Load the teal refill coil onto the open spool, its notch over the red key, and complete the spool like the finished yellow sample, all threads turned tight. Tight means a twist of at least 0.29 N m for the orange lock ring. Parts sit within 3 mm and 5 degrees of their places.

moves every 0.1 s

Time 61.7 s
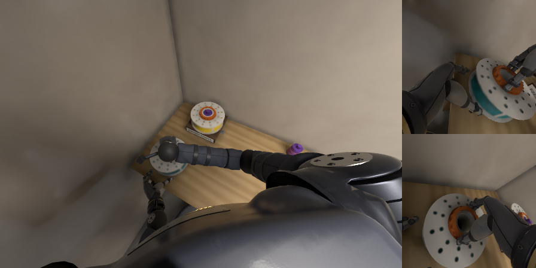C557 R459657324500600500473500596086t515496625i524597625m506596625r490543556l478542551e546623295 L450671297528555579595494471096t515512623i523395625m506394625r490460566l479461559e448621176 E480557

R501501498500537499500t500499500i500501500m500500501
R501499498500524500500t500498500i500502500m500502500
R501496499t500497499i500502500m500502500
R501493499500497500500t500497499i499503500m500503500
R501491500500486500500t500496499i499506499m500508500r500499502l500499502
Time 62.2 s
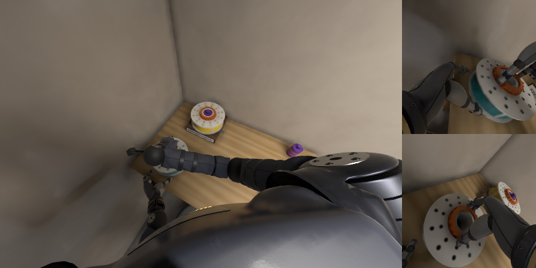C557 R459656323500600500506500600093t515493624i524601625m506600625r490543556l478542551e537624289 L450671297528555579595493471096t515512623i523395625m506394625r490460566l479461559e449621176 E480557

R500493500500472500500t500496499r500499503l500499503e526495519
R500497501500459501500t500497499m501505500r500498507l501497504e538491526
R500500501500451501500r500499506l501499505
R501500500500449501500t500499500r500499504
R501499500500449500500t500499500r500500502l500500503
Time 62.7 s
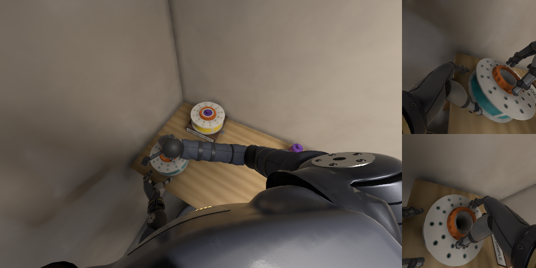C557 R459654323501600500438500579096t515489623i524606624m506607626r490540563l479539557e554619301 L450671297528555579595494471096t515512623i523395625m506394625r490460566l479461559e448621176 E480557

R500499500499448500500r500500502e528469537
R499499500499449501500r500500502l500500502
R500499501499451501500r500500502
R500499501499452501500
R500499501499452501500r500500501l501500501
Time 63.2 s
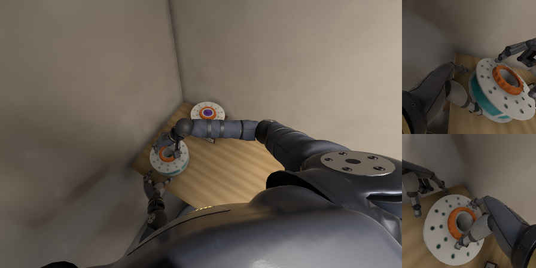C557 R459654323501600501400501499096t515488623i524606624m507607626r490540566l478540559e562603319 L450671297528555579595494471096t515512623i523395625m506394625r490460566l479461559e448621176 E480557

R499499501499453501500
R499499501499452501500
R499499500499451500500
R499500500500450500500
R499501500500449500500
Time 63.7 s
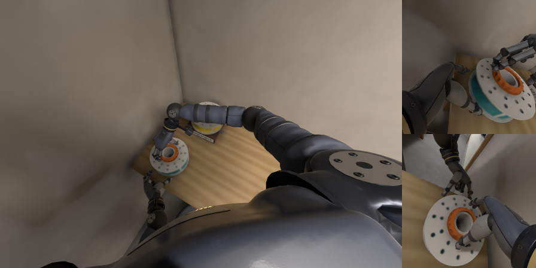C557 R459654323500600500438501422096t515488623i524606624m507607626r490540566l479539560e547594326 L450671297528555579595494471096t515512623i523395625m506394625r490460566l479461559e448621176 E480557

R499505500500448500500
R499507499500451500500t500505501i500490501m500494499
R500507499500460500500t500511501m500488499
R500505500500471500500t500508501i500492501m500488500
R501504500500485500500t499501500i500496500m500494500
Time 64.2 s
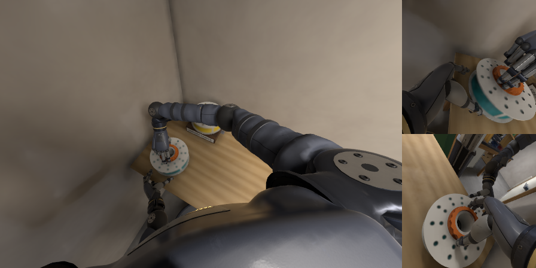C557 R459657323500600500510500401089t516493624i524597625m506597625r490540566l479539560e524590323 L450671297528555579595493471096t515512623i523395625m506394625r490460566l479461559e449621176 E480557

R500502500t499508502i500495501m500498501
Rt499520502i500490501m500494500r500500497l500500498
Rt500531502i499487501m500489500
R500502500500503500500t500531501i499485501m500488499r500500497l501500497
R500503499500511500500t500530501i499484501m500486500r500500497l501500497
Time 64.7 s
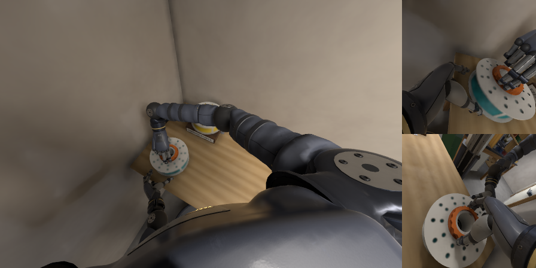C557 R459657323500600499513499401086t515495624i524596625m507596625r490540563l479539557e523590323 L450671297528555579595494471096t515512623i523395625m506394625r490460566l479461559e448621176 E480557

R500504499501523500500t501530501r500500497
R500504500501537500500m499487500r500500497l500500498e537510507
R500504500500547500500r500500497l500500498
R500504500500552500500
R501504500500552500500t502530501i498485501r500501497l500501498
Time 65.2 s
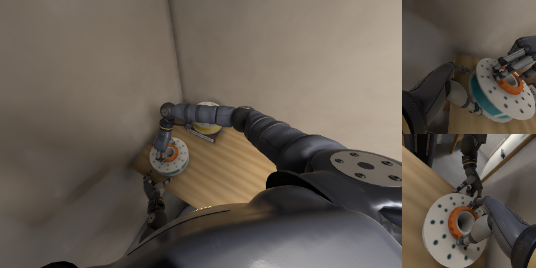C557 R459657323500600500449500414086t515495624i524595625m506596625r490540559l479540554e542595325 L450671297528555579595494471096t515512623i523395625m506394625r490460566l479461559e448621176 E480557

R501504500500551500500
R501504500500550500500
R501504500500549500500r500501499l500501498
R501504500500547500500e525517484
R501504500500546500500e517524478
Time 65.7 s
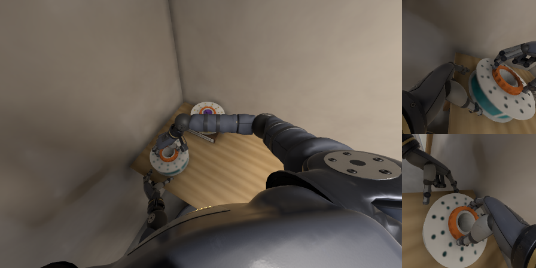C557 R459657323500600500401500484086t515495624i524595625m506596625r490541557l478541551e560601321 L450671297528555579595494471096t515512623i523395625m506394625r490460566l479461559e448621176 E480557

R501504500500547500500t503530501r499501499
R501504499500549500500
R501503499500551500500
R501504499500552499500
R501504499500553499500
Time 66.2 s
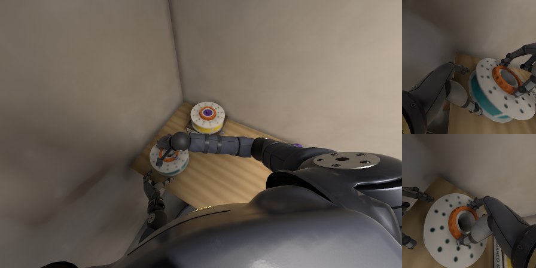C557 R459658323500600499425500566086t515496624i524596625m506596625r490542556l478541551e558617304 L450671297528555579595494471096t515512623i523395625m506394625r490460566l479461559e448621176 E480557

R501503499500553499500
R501503499500552500500t503528501m501487500r500501500e458517467
R501502499500546500500t501513502i499492501m500494500
R501501499500538499500t500499500i500500501m499500500r500499500
R501498498500525499500t500498500i500501500m500501500r500499500
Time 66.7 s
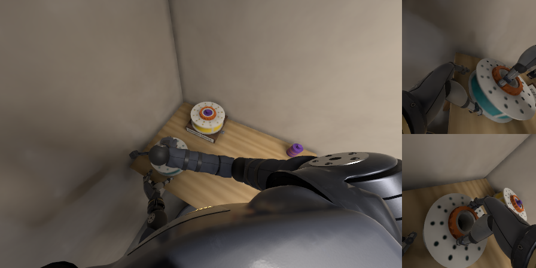C557 R459657323500600500500500600087t516495624i524597625m506597625r490543556l478541551e538625288 L450671297528555579595494471096t515512623i523395625m506394625r490460566l479461559e448621176 E480557

R501495499t500497500i500502500m500502500
R501493500500497500500t500496499i500502500m500503500
R501491500500486501500t500494499i499508499m500508500r500499502l500499501
R501493500500472501500r500499504l500499503e527495519
R500497500500459500500i500504499l501498506e539491527
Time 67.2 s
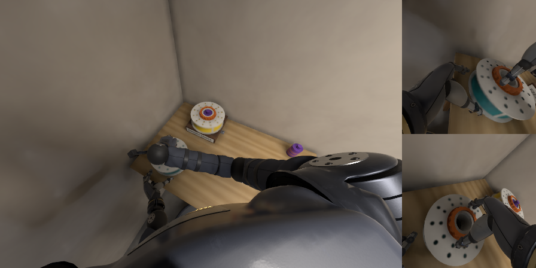C557 R459654323500600500488500599096t516489623i524606624m506606625r490541558l478540552e541625291 L450671297528555579595494471096t515512623i523395625m506394625r490460566l479461559e448621176 E480557

R500500501500451500500m500501500r500499506
R501500501500449501500
R501499500500449501500t499500500r500500504l500500502
R500499500500448501500r500500502l500500502e529470537
R500500500499448501500r500500502
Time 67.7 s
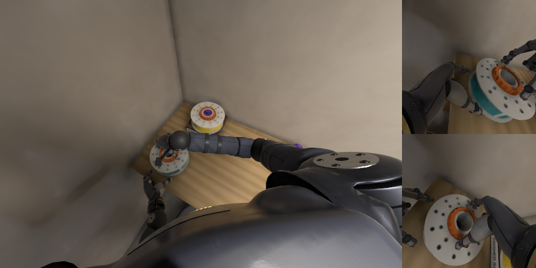C557 R459655323501600501414501550096t515488623i524606624m506607625r490540564l479539558e560614308 L450671297528555579595494471096t515512623i523395625m506394625r490460566l479461559e448621176 E480557

R500500501499449501500l500500502
R500499501499450501500
R500499502499452501500
R499499501499453500500
R499499500499451500500
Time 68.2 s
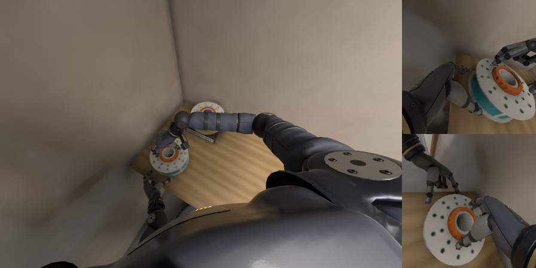C557 R459655323501600500407501464096t515488623i524606624m506607625r490540566l478539560e558599323 L450671297528555579595494471096t515512623i523395625m506394625r490460566l479461559e448621176 E480557

R499499500499449501500
R499499500500448501500
R499501500500448500500
R500506500500449500500
R500508500500453500500t500507501i500490501m500492500
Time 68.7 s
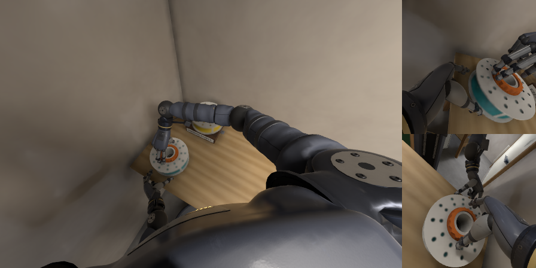C557 R459655323500600500465500406096t515488623i524606624m506607625r490540566l478539560e535593325 L450671297528555579595494471096t515512623i523395625m506394625r490460566l479461559e448621176 E480557

R500507500500462500500t500512501m500488500
R500505500500474499500t500508501m500489500
R500503500500487499500t500500501i500496500
Rt499506502i500496501m501499500
R501501500501500500500t500518502i499492501m501494500r500501498l501500498
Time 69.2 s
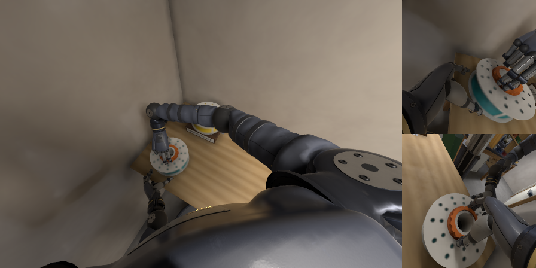C557 R459658323500600499515499401089t515492624i524596625m506597625r490540566l478539560e522590322 L450671297528555579595494471096t515512623i523395625m506394625r490460566l479461559e448621176 E480557

Rt500529501i499488501m500490500r500500497
Rt501531501i499486501m500487500l501501497
R500501500500504500500t502530501i499485501m500486500r500500497l501500497 L500500501
R500502499500514500500r500500497 L501500502
R501503499501527500500l500500498 L502500504
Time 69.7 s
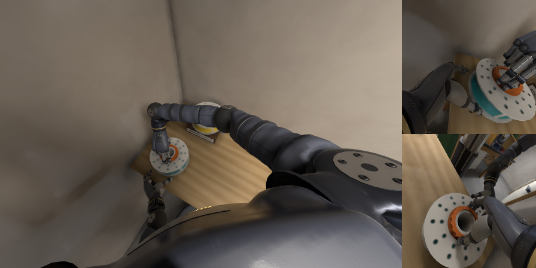C557 R459658323500600500506500400085t514496624i524595625m506596625r490540562l479539556e525591323 L450671297528555579595494471096t515512623i523395625m506394625r490460566l479461559e449622177 E480557

R501503500501541500500r500500497l500500498e543513507 L503499507
R501503500500550500500 L504499509
R501503500500554501500r500501497l500501498 L504500510e497505509
R501503500501554500500 L504500510e493505510
R501503499501552500500 L502500509e492505509
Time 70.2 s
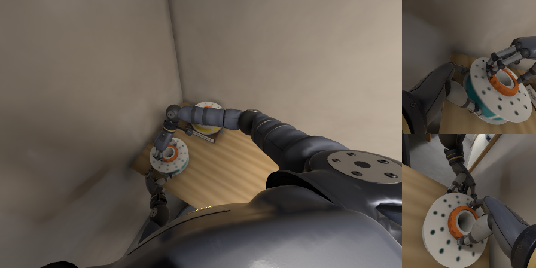C557 R459658323500600500428500430085t514496624i524596625m506597625r490541558l479540553e549598324 L452671302528555579595494471096t515512623i523395625m506394625r490460566l479461559e447624181 E480557

R501503499500550500500t504529501r500501498l500501498e538514488 L502500507e494504508
R501503499500549500500 L502500505e496502506
R501503499500548500500e521521480 L501500504
R501503499500549500500r499502499 L501500503i501499500
R501503499500551499500 Lt501500500
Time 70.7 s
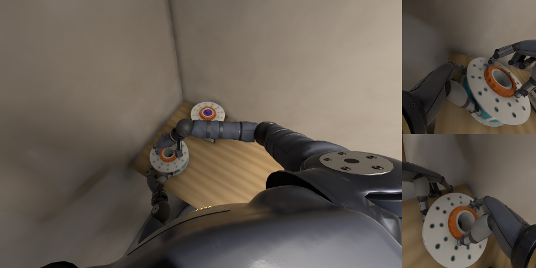C557 R459658323500600500401500511085t514496624i524596625m505597625r490542556l478541551e563607315 L452671304527555579596494471096t514513623i523394624m506394625r490460566l479461559e446625183 E480557

R501503499500553499500
R501503499500554500500 Lt502499500i502501500
R500503499500555500500
R500503499500554499500 Lt503498501
R500503499500547499500
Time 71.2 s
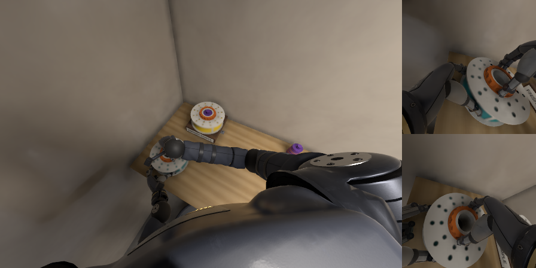C557 R459658324499600500452500588085t514496624i524596625m506597625r490543556l478541551e551623295 L452671304528555579596494471096t514513622i524393623m506394625r490460566l479461559e446625184 E480557

R500503499500537499500e467509477 Li501502501
R501503499500528499500t506529501i498484501 Li501503501
R501502499500522499500
R501502499499517500500t510528501 Lt503497501
R501502499499512500500
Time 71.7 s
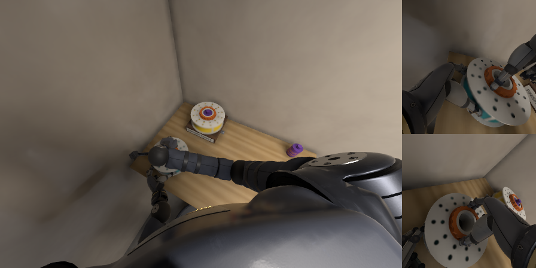C557 R459658323500600501498499600085t509497624i525596625m507598625r490543556l478541551e539626287 L452671304528555579595494471096t514513623i525394624m506394625r490460566l479461559e446625183 E480557

Rt514528501i496484501m498485500 Li500502501
Li500503501
R500502499499503500500t516528501 Li500504501
Li499505501
Li499506501
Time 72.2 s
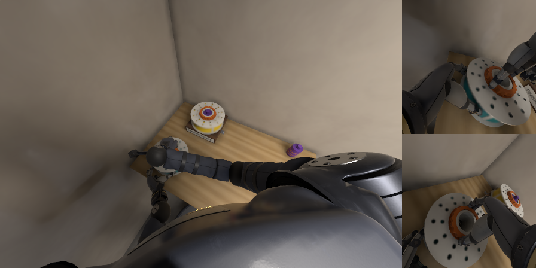C557 R459658323500600501503499600085t511497624i525596625m506598625r490543556l478541551e537626286 L452671304528555579595494471096t514512623i524395624m506394625r490460566l479461559e446625183 E480557

Rt515528501 Lt504498501i499507502
Li499507502
Rt516528501i496483501 Lt504497501i499508502
Li499510502
Rt517526501i496484501m498486500 L500500497i499512503
Rt516524501i496485501m499487500 L497500489
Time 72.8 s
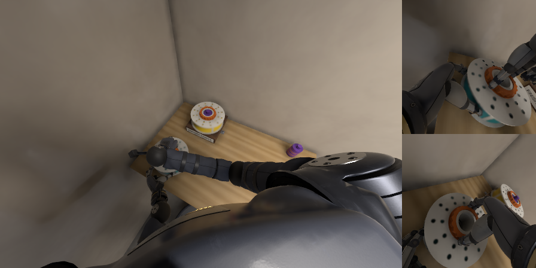C557 R459658323500600500502500600085t513496624i524596625m505597625r490543556l478541551e537626286 L452671304528555579595494471096t515512623i523399625m506394625r490460566l479461559e445625183 E480557

Rt508513502i498492501m500493500 L496500486
Rt496502500i501499500m501500500 L498500491t499500500i500506501
Rt493499500i501501500m501503500 L499500497t498502499i501497499
Rt494498500i501502500m501504500 Lt497502499i501488497
R500498500t497497500i500503500m501504500 Li501487497
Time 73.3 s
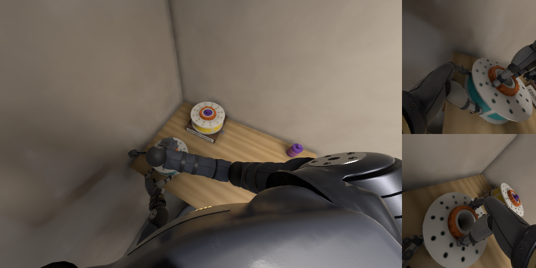C557 R459659323500600500504500600090t513493624i524598625m506599625r490543556l478541551e537626285 L451671300528555579595493471096t516511623i523404626m506394625r490460566l479461559e445623179 E480557

R500487500t500495499i500509499m500507500r500499502l500499501 Lt499501500i501490498
R501481500500501500500t501495499i500508499m500506500r500498504l500499503 L499499497
R503484501t502496499i500504499r501497505 L497496493
R509490503501503500500r500499506l501499505e505499505 L497491491
R518495505502505500500 L497486491
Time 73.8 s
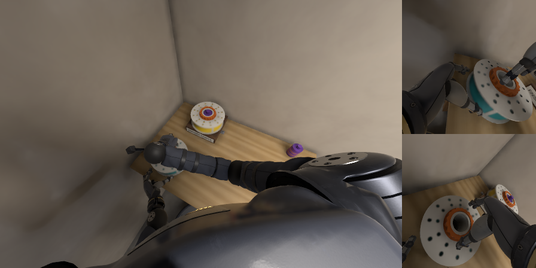C557 R461652324500600500507500600096t514488623i524606624m506606625r490540561l478540554e537626287 L450669297528555579595494471096t515512623i524394624m506394625r490460566l479461559e444622177 E480557

R529498508502508500500t501507501i499489501m500492500r500500505l501499505 L498482494
R541500511503511500500t501512502i499483502m500488500 L499477495
R549500513504513501500t500512501i500484501m500488500 L500473497e493495493
R552500514504514501500t500512500i500487500m501488500l500500501 L500471498e492496495
R552499515504514501500t500510500i500488500m501488500 L499470499e494497496
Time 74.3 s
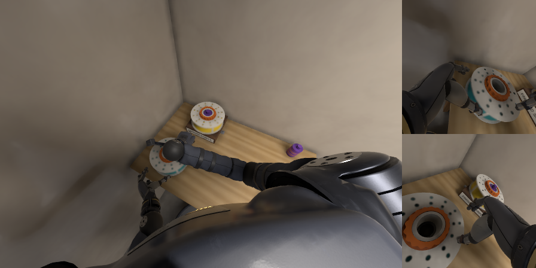C557 R482651330499600506526494596074t515501625i524587625m506593625r490540566l479539559e552628285 L449656295528555579595494471096t515512623i524394624m506394625r490460566l479461559e441619173 E480557

R552499515504514501500t500511500i500487500m500488500 L499470500e495498497
R552499515504514501500t500512500i500489500m500488500 L499471501e495499499
R553499514504514501500t500511500i500495500m500488500 L499472502e495500501
R553499512504514501500t500509500i500497500m500495500 L497474502e495501502
R554500510504514502500t500503500m500496500 L495478503e494502503
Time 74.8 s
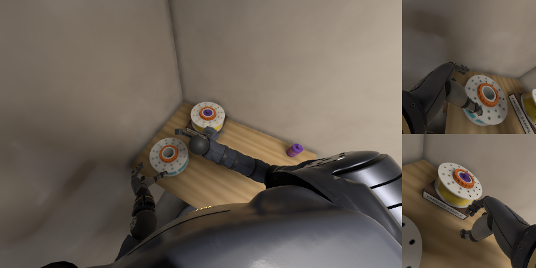C557 R510651337499599514550489586042t515517625i524574625m506575625r490540566l479539560e572626281 L448641295528555579595493471096t515512623i524394624m506394625r490460566l479461559e438619173 E480557

R554500509504514502500t500503500m500498500 L493484504
R554499507504514502500t500503500i500498500m500497500e536490488 L491490505
R554499505504514502500t500502500i501500500m500499500e536488487 L489495506
R554499503504514502500i500501500e536486484 L489498506
R554499501503514503500i500501500 L492499505
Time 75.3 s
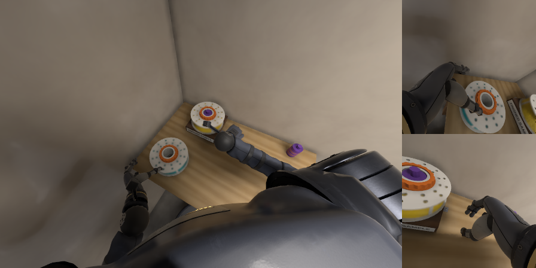C557 R539650341499598521571486569037t515521625i524573625m506573625r490540566l479539560e591621273 L444636298528555579595493471096t515512623i524394624m506394625r490460566l479461559e434620176 E480557

R555499499503513503500 L496500502
R555499498504513503500
R555499496504513503500e533478477
R555500494503513503500e531475477
R554499493503512503500e528474475
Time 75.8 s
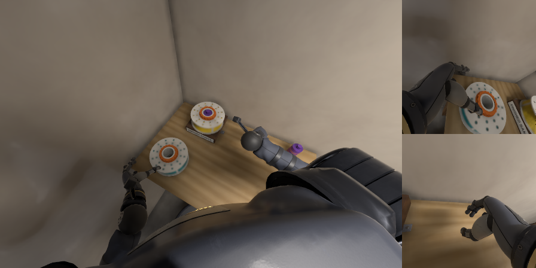C557 R569650339498596527586487549037t515521625i524573625m506573625r490540566l479539560e609609261 L443636299528555579595494471096t515512623i524394624m506394625r490460566l479461559e433620176 E480557

R554499492504512503500e524475472
R554499491504512503500e520476471
R554500490503512504500e515477470
R554500490503512504500e511479469
R554500490503512504500e506482470
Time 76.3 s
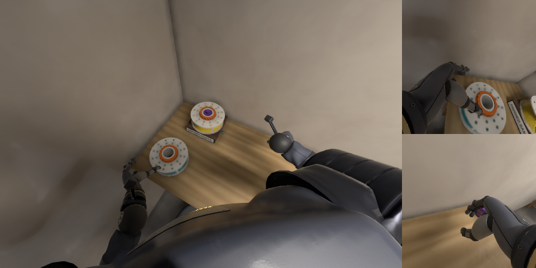C557 R597649335498594534595492529037t515521625i524573625m506573625r490540566l479539560e619596245 L443636299528555579595494471096t515512623i524394624m506394625r490460566l479461559e433620176 E480557

R554499490503512504500e503486471
R553499490503512504500e500489474
R550500491503511504500e498493477
R544501492503510503500e491503479
R534502494503508502500e488509484
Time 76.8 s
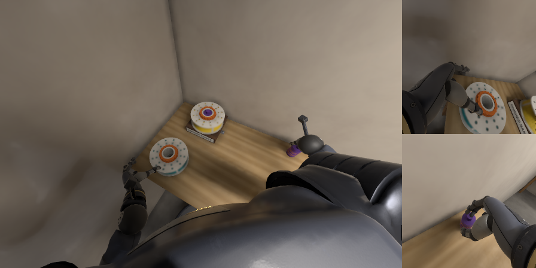C557 R624649330498592539600499509037t515521625i524573625m506573625r490540566l479539560e618592231 L443636299528555579595494471096t515512623i524394624m506394625r490460566l479461559e433620176 E480557

R522501496502505501500e492506491
R511501498e497502496
R503501499500501500500
R500500500
hold
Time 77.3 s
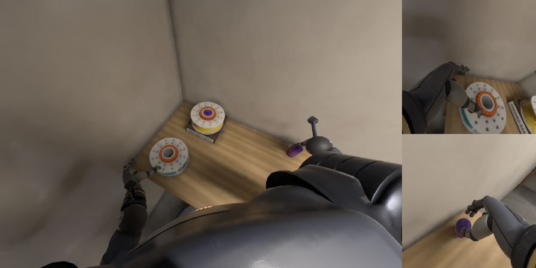C557 R631650329499591541600500504037t515521625i524573625m506573625r490540566l479539560e616594229 L443636299528555579595494471096t515512623i524394624m506394625r490460566l479461559e433620176 E480557

hold
R500506501
R500513502t500505500i500496500m500496500
R499516502t500513500i500488500m500488500
R500515501i500488500m500488500
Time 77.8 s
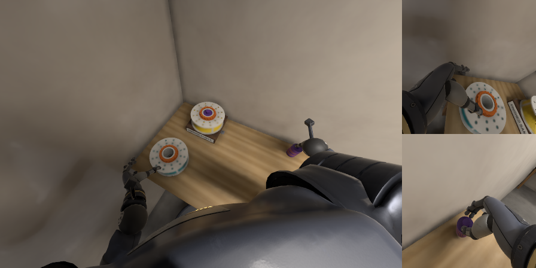C557 R630655329499591541600500504023t515528625i524566626m506566626r490540566l479539560e615596230 L443636299528555579595494471096t515512623i524394624m506394625r490460566l479461559e433620176 E480557

R500509500t500503499i500499499m500499499
Rt501507498i499498499m500498499r500500499l500500499
Rt501513495i499496498m500496497r500500497l501500497
Rt501516495i499492498m499492497
R500500500r500500497
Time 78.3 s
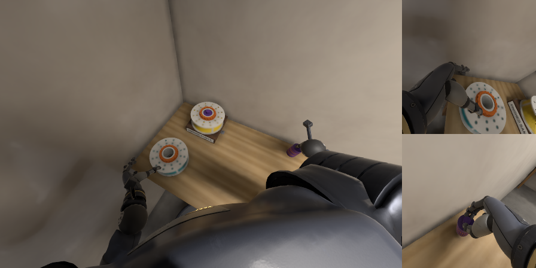C557 R631657329499591541600500504015t515534623i524564625m506563624r490540563l479539557e614597230 L443636299528555579595494471096t515512623i524394624m506394625r490460566l479461559e433620176 E480557

R500499500i499492498r500500497l501500497
R500493500e504495500
R499486500r500500497e506492499
R497485500500499500500r500500497l500500498
R493488500499498500500
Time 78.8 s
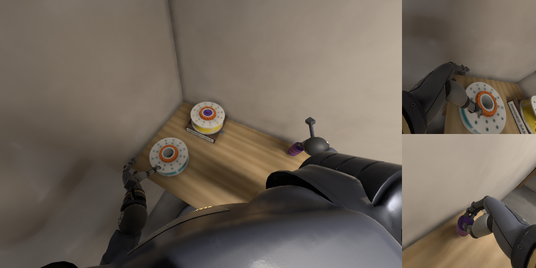C557 R630652329498591541600500504015t515533623i524563625m506563624r491540560l480539554e616595229 L443636299528555579595494471096t515512623i524394624m506394625r490460566l479461559e433620176 E480557

R485491502499496500500
R475494503499495500500t502514496r499501498l500501499
R463495505498492499500e501502508
R454495506498490499500e503502512
R449494506498489499500r500501499l500501499e503504515
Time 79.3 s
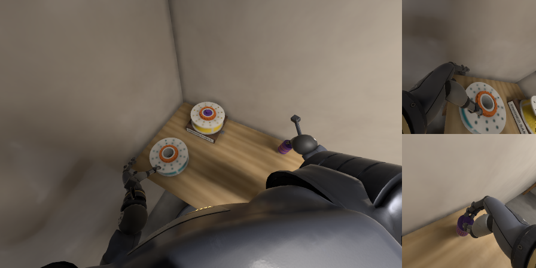C557 R612649331494593537598499518015t515534624i524564625m506563624r490541557l479540552e617595232 L443636299528555579595494471096t515512623i524394624m506394625r490460566l479461559e433620176 E480557

R447494506498488499500e501507518
R447493507498488499500e500508522
R447494506498488500500r500501499l500501499e499510525
R447494506498488500500e497512528
R446494506498488500500e493515529
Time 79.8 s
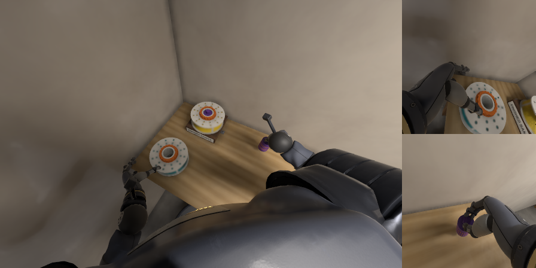C557 R583645335488594532592498539015t515534624i524564625m506563624r490542556l478542551e616600244 L443636299528555579595494471096t515512623i524394624m506394625r490460566l479461559e433620176 E480557

R446493505498487500500e489516530
R446493504498487500500e486518529
R447494503499487500500e482520528
R446494502499487501500e478521527
R446494501499487501500e475521526
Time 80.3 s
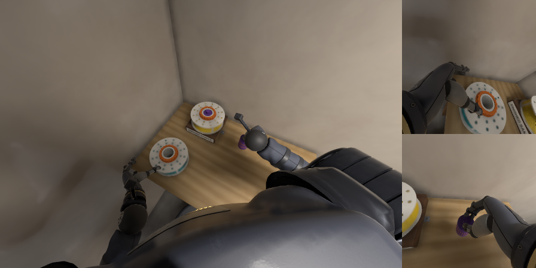C557 R554642336482595526581499559015t515534624i524564625m506563624r490542556l478542551e608610260 L443636299528555579595494471096t515512623i524394624m506394625r490460566l479461559e433620176 E480557

R446493500499487501500e472521525
R446493499499487501500e469520523
R446493498499487501500e468518521
R447493496500487501500e467516520
R447494495500487502500i498491497m501494498r500501500e466515518
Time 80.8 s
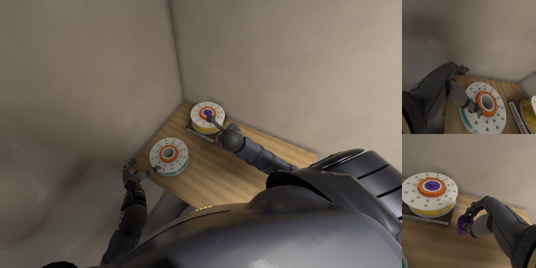C557 R526639335476595520565500576015t515534624i524564625m506563624r490542556l478542551e591621272 L443636299528555579595494471096t515512623i524394624m506394625r490460566l479461559e433620176 E480557

R447493493500487502500e466513517
R447493492500487502500e465510516 L500500500
R448493491500487502500
R447494490500486502500
R447493490501486502500
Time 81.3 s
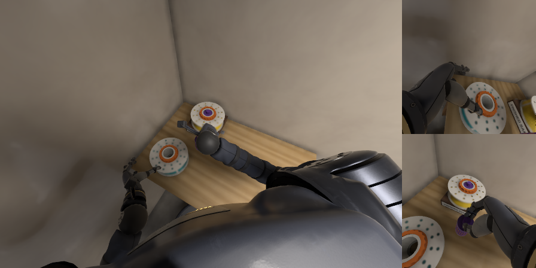C557 R497636331469594513544502590015t515533624i523563625m507563624r490543556l478542551e572627280 L443636299528555579595494471096t515512623i524394624m506394625r490460566l479461559e433620176 E480557

R448493489501487503500e466504511
R448494489501487503500e468502511
R448494489501487503500e468500509
R450494489502487503500e469499507
R454496490502488503500e472499506
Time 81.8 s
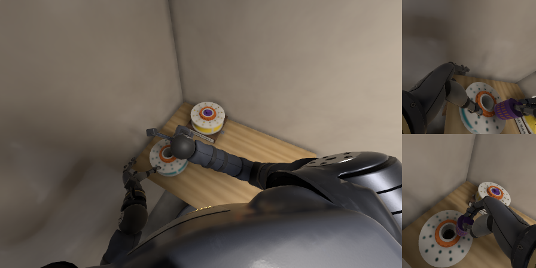C557 R470633325462592508522501598015t515533624i523563625m507563624r490543556l478542551e554627285 L443637299528555579595494471096t515512623i524394624m506394625r490460566l479461559e433620176 E480557

R464498492501491502500e478499504
R474499494501493502500e485499502
R486500496e493499501
R495499499
R499499500
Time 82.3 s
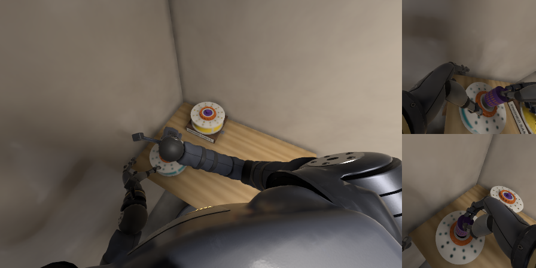C557 R460632323460591506513500599015t515533624i523563625m507563624r490543556l478542551e547627287 L443636299528555579595494471096t515512623i524394624m506394625r490460566l479461559e433620176 E480557

hold
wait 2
R501503499500500499500
R501507499500500498500
R500509499500500498500
R500508499500500498500
